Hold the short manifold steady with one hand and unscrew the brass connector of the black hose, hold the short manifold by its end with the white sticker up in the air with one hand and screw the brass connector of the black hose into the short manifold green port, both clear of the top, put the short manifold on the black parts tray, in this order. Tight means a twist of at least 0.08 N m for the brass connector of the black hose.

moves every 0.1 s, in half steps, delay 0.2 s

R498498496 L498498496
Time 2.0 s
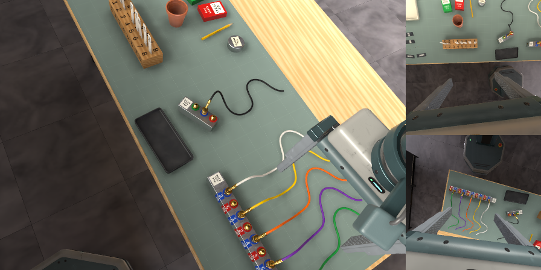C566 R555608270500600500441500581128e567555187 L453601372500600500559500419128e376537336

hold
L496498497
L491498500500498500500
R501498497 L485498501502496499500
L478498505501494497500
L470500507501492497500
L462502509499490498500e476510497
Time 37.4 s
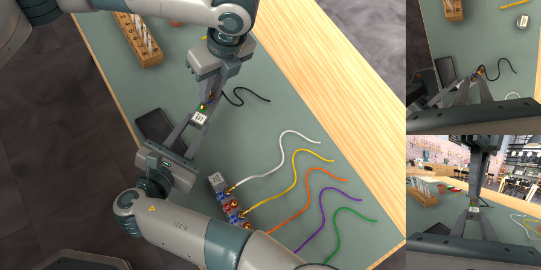C566 R519664330545527585588500453034e548599234 L524655342500600499589500546022e440598353

L500498496500650500500
L499498498500654500500
L499498498500654500500e504500500
L498498496500654500500
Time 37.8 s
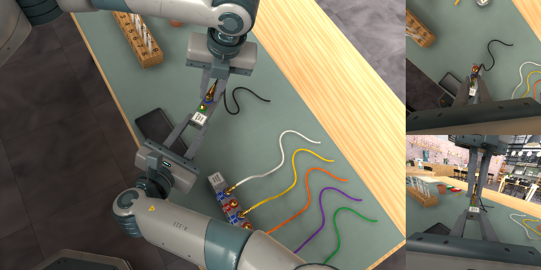C566 R519664330545527585588500453034e547599234 L524656342500600500595500469021e440598353

L498496496500654500500
L500496496500656500500
L501496497502648499500e504500500
L501498497502608499500
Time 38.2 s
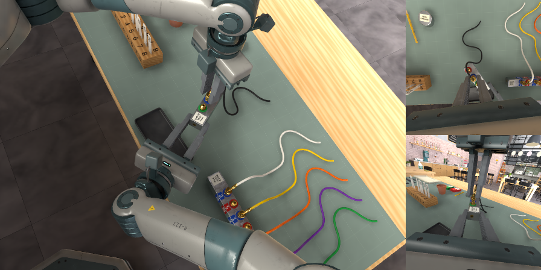C566 R519664330545527585588500453034e547599234 L524656342500600499540500408021e440598353

L499498498500554500489
L498498496500480500500
Re500506500 L498496496500416500500e504500498
L498496496500374500500
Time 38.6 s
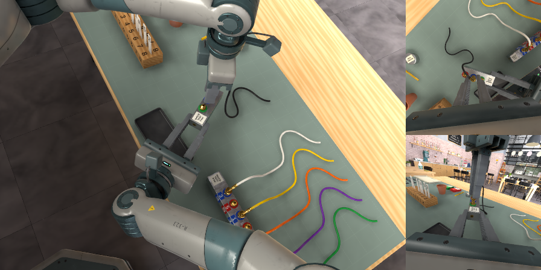C566 R519664330545527585588500453034e547599234 L524656342500600500500500400015e440598353

L498496496500354500500
L500496496500348500494e504500498
L500498496500346500500
L500498496500346500500
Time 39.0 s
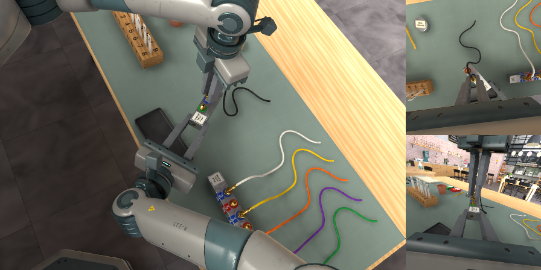C566 R519664330545527585588500453034e548600234 L524656342500600500567500425015e440598353

L499498498500346500500
L499498498500346500500e504502500
L499498498500346500500
L498496496502370499500
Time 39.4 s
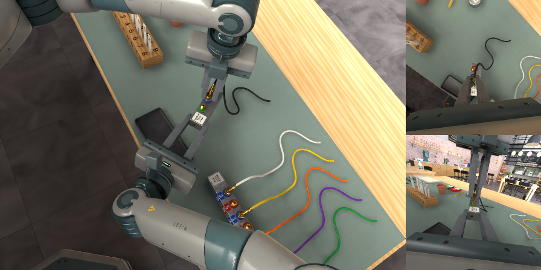C566 R519664330545527585588500453034e548599234 L524656342499600500600501501015e440598353

L498498496502414499500
L500498496501482497510
L498498496499554498506e503500501
L498498496500610500500
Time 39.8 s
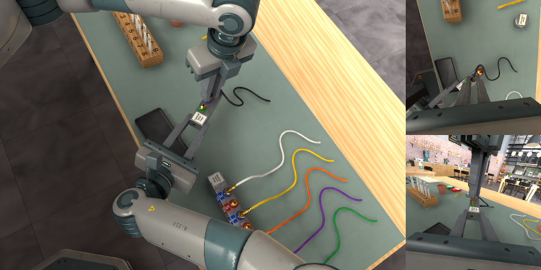C566 R519664330545527585588500453034e547599234 L524656342500600500585500552025e440598353

L498496496500638500500
L501496497500650500500e506500499
L501496497500652500500
L501498497500654500500
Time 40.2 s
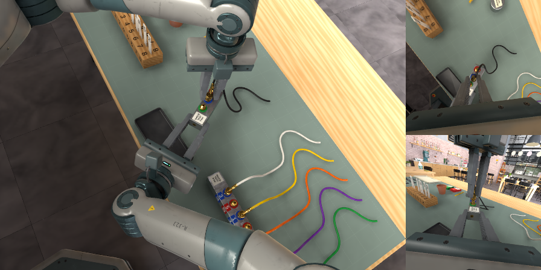C566 R519664330545527585588500453034e547599234 L524656342500600500598500479021e440598353

L498498496500654500500e504500500
L498498496500654500500
L499496498502654499500
L501496497502648499500
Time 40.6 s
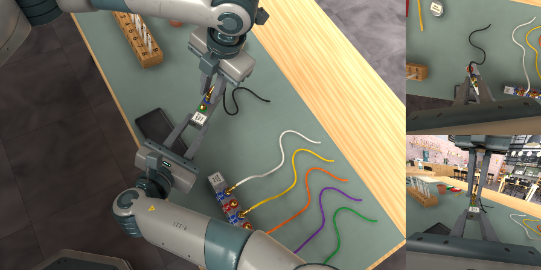C566 R519664330545527585588500453034e547599234 L524656342500600499558499419021e440598353

Re500506500 L499496498502608499500e505498497
L498498496501556502489
L498498496500480500500
L500496496500416500500
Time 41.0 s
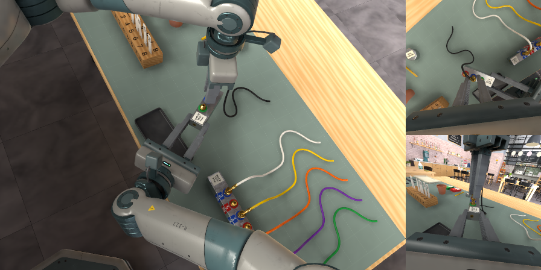C566 R519664330545527585588500453034e547600234 L524656342500600500497500400016e440598353

Re500504500 L501496497500372500500e504500498
L501498497500354500494
L499498498500348500500
L498498496500346500500
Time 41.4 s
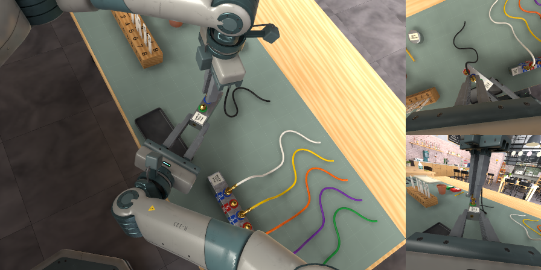C566 R519664330545527585588500453034e548600234 L524656342500600500550500413015e440598353

L498498496500346500500e504502500
L498498496500346500500
L500498496500346500500
L500498496500346500500e504502500
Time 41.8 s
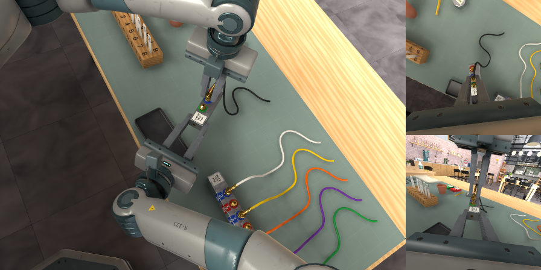C566 R519664330545527585588500453034e548599234 L524656342500600500598500480015e440598353

L501498497500370500500
L499498498502416499500
L499496498502482499510
L498496496501554497506
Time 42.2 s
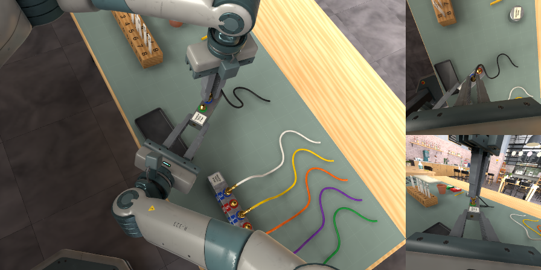C566 R519664330545527585588500453034e547599234 L524656342499600500585501552019e441598353

L498496496499608498500
L498498496500638500500e504500500
L499498498500650500500
L501498497500652500500
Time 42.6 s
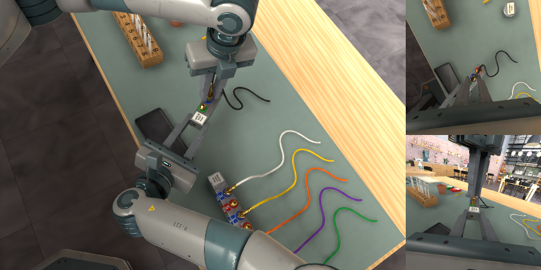C566 R519664330545527585588500453034e548600234 L524656342500600500599500510021e440598353

L500496496500654500500
Re500506500 L500498496500654500500e505498497
L498498496500654500500
L499498498502654499500
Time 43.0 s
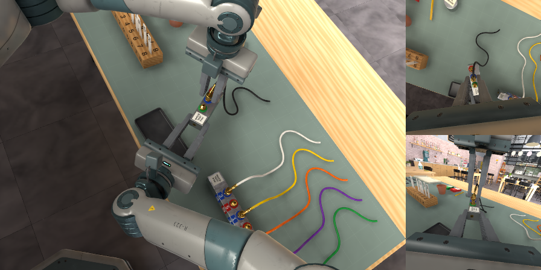C566 R519664330545527585588500453034e548600234 L524656342500600499574500433021e440598353

L499496498502646499500
L499496498502608499500
L498496496500562500500
hold
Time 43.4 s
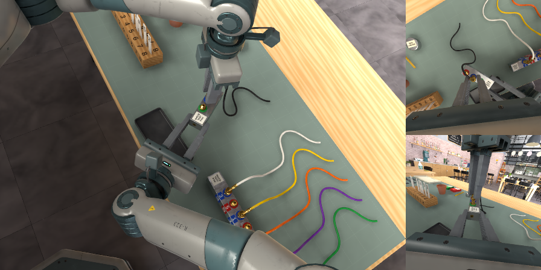C566 R519664330545527585588500453034e548600234 L524656342500600500504500400021e440598353

hold
L501498497
hold
hold
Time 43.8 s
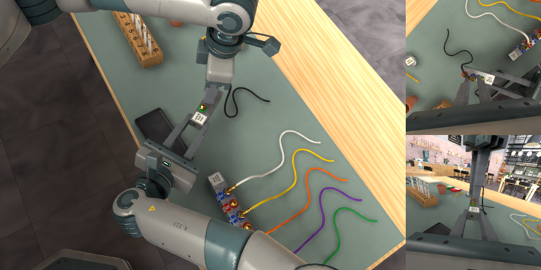C566 R519664330545527585588500453034e548600234 L524656342500600499493499400021e440598353

L498498496501454502489e504496498
L498498496501406502500
L498496496502368499500
L500498496502352499500e504502500
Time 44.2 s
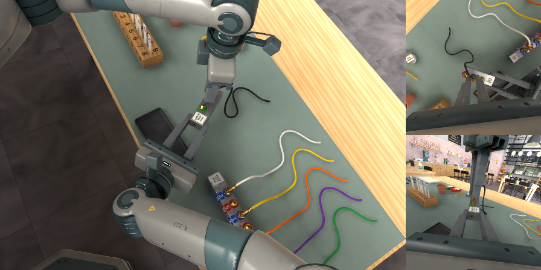C566 R519664330545527585588500453034e548600234 L524656342500600499512499401016e440598353

L500496496500348500500
L500496496500346500500
Re502502499 L500496496500346500500e504500498
L498498496500346500500
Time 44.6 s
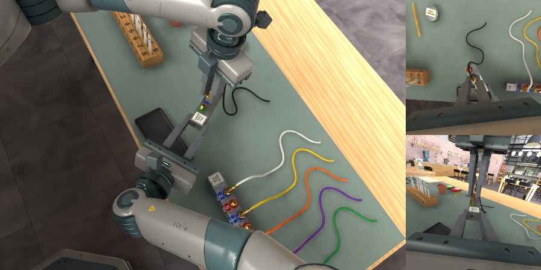C566 R519664330546527585588500453034e548600234 L524656342500600500587500450016e440598353

L498498496499346498500
L499496498499344498500e502502499
L499496498500370500500
L498496496500414500500
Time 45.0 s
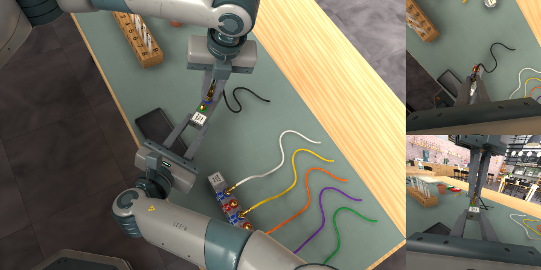C566 R519664330545527585588500453034e548600234 L524656342500600500595500532016e440598353

L500498496500484500510
L500498496500556500506
L499498498500608500500e504502500
L499498498500638500500
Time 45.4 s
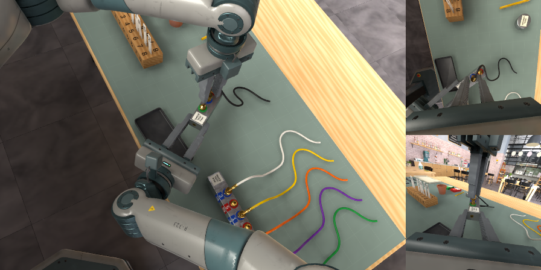C566 R519664330545527585588500453034e548600234 L524656342500600499592501538022e440598353

L499498498500650500500
Re500506500 L498498496500654500500e502498499
L500496496500654500500
L500496496500654500500
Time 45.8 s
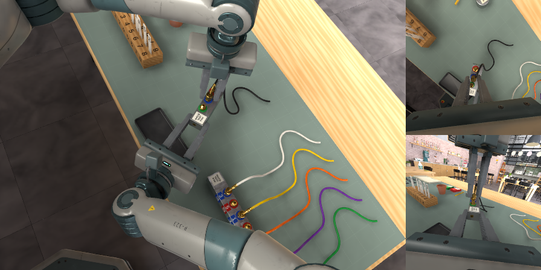C566 R519664330545527585588500453034e548600234 L524656342500600499595500469022e440598353

L501496497500654500500
L499498498500654500500e501502497
L499498498500648500500
L498496496502608499500
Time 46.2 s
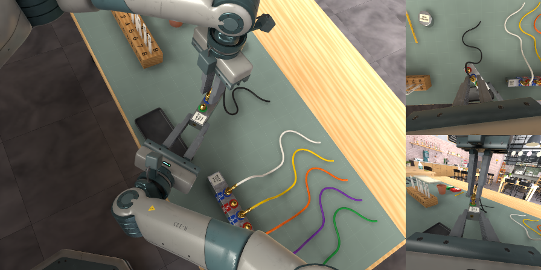C566 R519664330545527585588500453034e548600234 L524656342500600499540500408022e440598353

L498496496502556499488
L498496496500480500500
L498498496500416500500e502500499
L500498496500374500500
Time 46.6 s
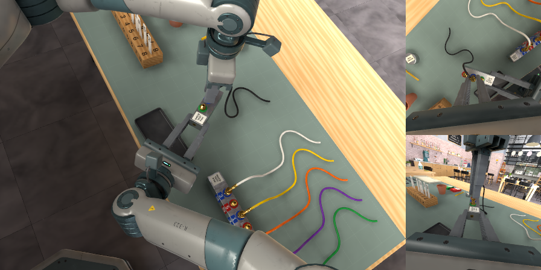C566 R519664330545527585588500453034e548600234 L524655342500600500500500400016e440598353

L500498496500354500500
L500498496500348500493e503502496
L499498498500346500500
L499498498500346500500
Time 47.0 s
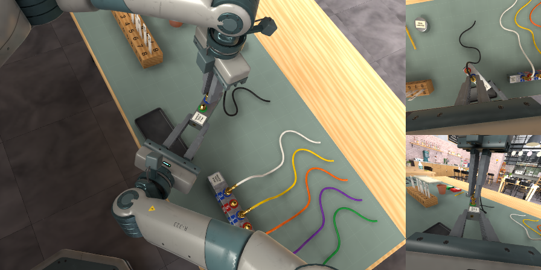C566 R519664330545527585588500453034e548600234 L524656342500600500574500433015e440598353

L499498498500346500500e505500497
L498498496500346500500
L500498496502344499500
L500498496502370499500
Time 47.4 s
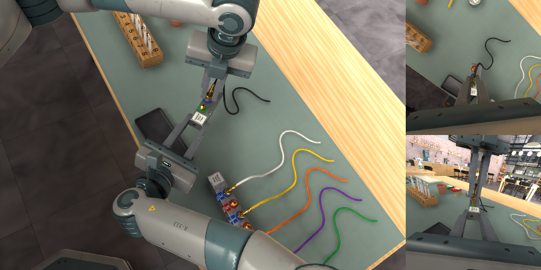C566 R519664330545527585588500453034e548600234 L524656342499600500600501501015e440598353

L500498496500416500500
L498498496499484498510
L498498496499554498506e501500502
L499498498501608497500
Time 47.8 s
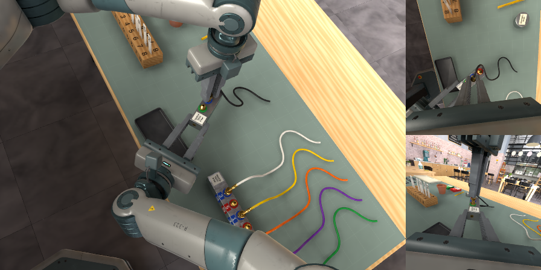C566 R519664330545527585588500453034e548600234 L524656342499600500586501552024e441598353

L499496498502638499500
Re500506500 L501498497500650500500e504498498
L500498496500652500500
L500496496500654500500
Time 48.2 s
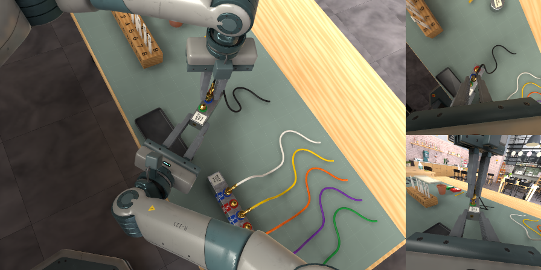C566 R519664330545527585588500453034e548600234 L524656342500600500598500479021e440598353

L499496498500654500500
L499496498500654500500e505500497
L499498498500654500500
L498498496502646499500
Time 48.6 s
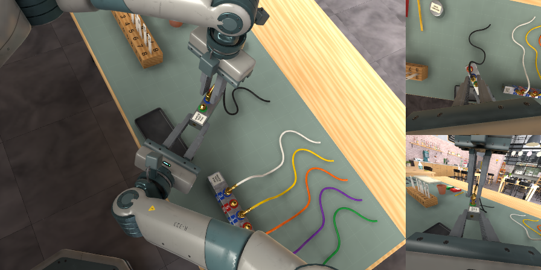C566 R519664330545527585588500453034e548600234 L524656342500600499558499418021e440598353

L500498496502608499500
L498496496502554499489
Re500502500 L499496498500480500500e505496497
L500496496500416500500
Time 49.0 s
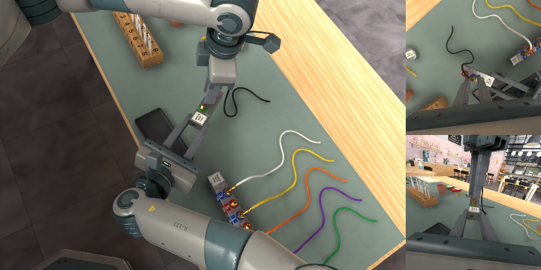C566 R519664330546527585588500453034e548600234 L524656342500600500497500400016e440598353

L500498496500374500500
L500498496500354500500
L498498496500348500490e504502500
L498496496500346500500
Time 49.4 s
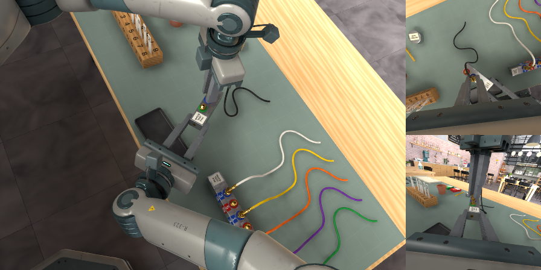C566 R519664330546527585588500453034e548600234 L524656342500600500550500413016e440598353

L498496496500346500500
L501496497499346498500e504502500
L501498497499346498500
L501498497499346498500
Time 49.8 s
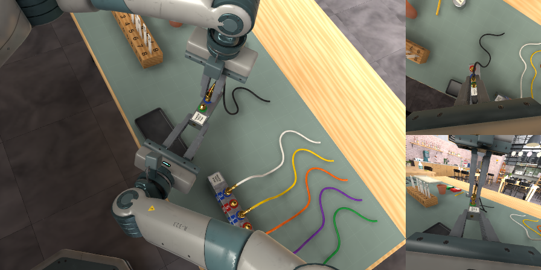C566 R519664330545527585588500453034e548600234 L524656342499600500600501490016e440598353

L499498498500370500500e504500500
L498498496500416500500
L498498496502484499510
L498496496502554499506
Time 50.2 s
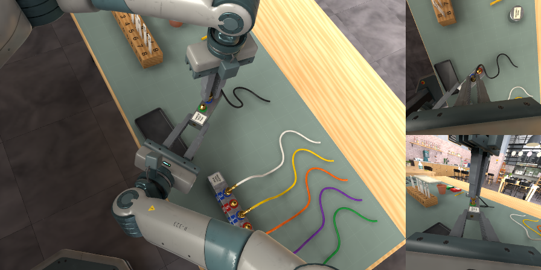C566 R519664330545527585588500453034e548600234 L524656342499600499587501550016e440598353

L499496498500608500500
L501496497500638500500
Re500506500 L500498496500650500500e504500498
L500498496500652500500
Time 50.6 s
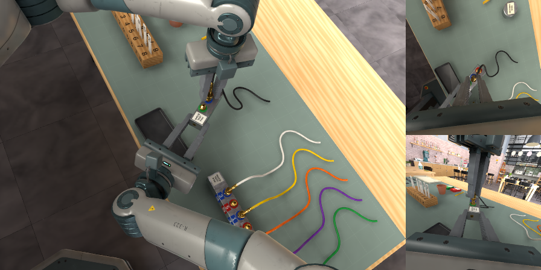C566 R519664330545527585588500453034e548600234 L524656342500600500600500500022e440598353

L498498496500654500500
L499496498500654500500e504498498
L499496498500654500500
L499496498500654500500
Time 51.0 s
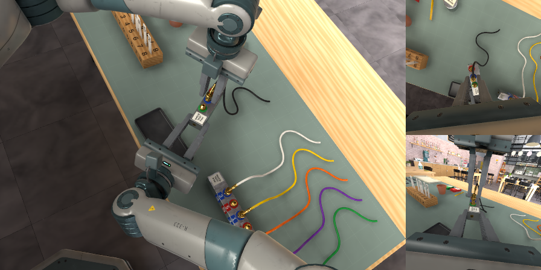C566 R519664330545527585588500453034e548600234 L524656342500600500566500425022e440598353

L498498496500646500500
L500498496500608500500
hold
hold
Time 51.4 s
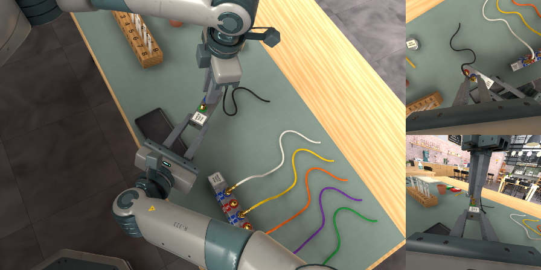C566 R519664330545527585588500453034e548600234 L524656342500600499504499400022e440598353

hold
hold
hold
L499496498502454499479e502496499
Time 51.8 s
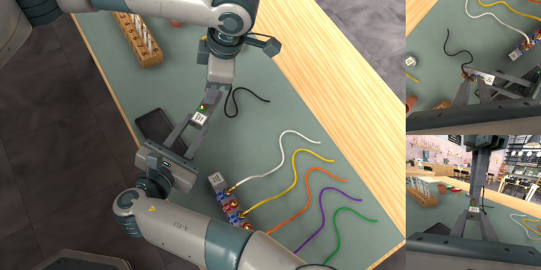C566 R519664330545527585588500453034e548600234 L524656342500600499493499400022e440598353

L497494499502406499500
L497492499500368500500
L498492496500354500500e504498498
L498492496500348500500e504494498
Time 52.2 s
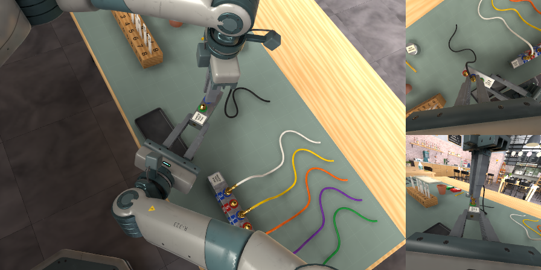C566 R519664330545526585588500453034e548600234 L524655342500600500541500409016e440598353

L500492496500346500500
L500492496500346500500
L498492496500346500500
L498492496499346498500e506498499
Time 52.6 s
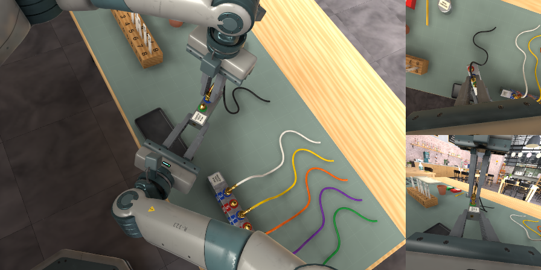C566 R519664330545526585588500453034e548600234 L524655342500600500595500470016e440597353

L498492496499346498500e500500500
L499490498500346500500e502498499
L499494498500346500500e504498498
L499496498500366500500
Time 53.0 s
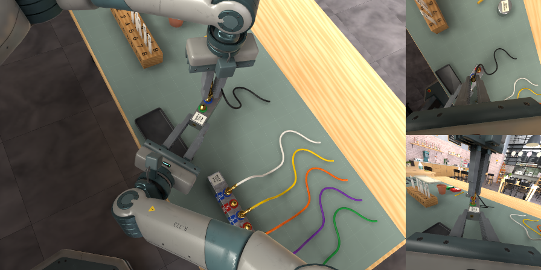C566 R519664330545527585588500453034e548600234 L524654342500600500591500542016e440597353

L500498496500412500500
L500498496500454500500
hold
hold
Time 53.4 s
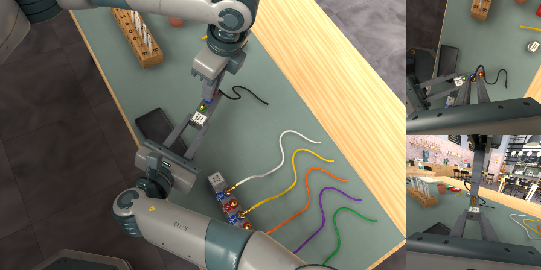C566 R519664330545527585588500453034e548600234 L524654342500600499553501585016e440597353

hold
hold
L499492498
L498486496502502499500
L496482493502508499500
